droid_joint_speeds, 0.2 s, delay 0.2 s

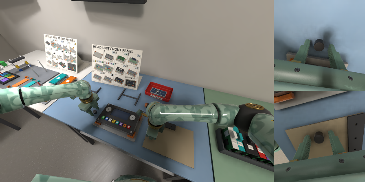R joints 71 23 -97 110 93 -100 46, 352 -54 26, 0 -1 -100, 96 -27 0, 43. L joints 76 55 -97 95 99 -81 -39, 458 317 20, 0 0 -100, 96 -28 0, 44. Torso joints 355. Base. Camera 141 8 572, 69 7 -72, 10 -100 0

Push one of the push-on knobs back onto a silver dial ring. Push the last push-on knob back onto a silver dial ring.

[0.00, 0.00, 0.00, 0.00, 0.00, 0.00, 0.00, 0.61, 0.00, 0.00, 0.00, 0.00, 0.00, 0.00, 0.00, 0.60, 0.000, 0.000, 0.000, 0.00]
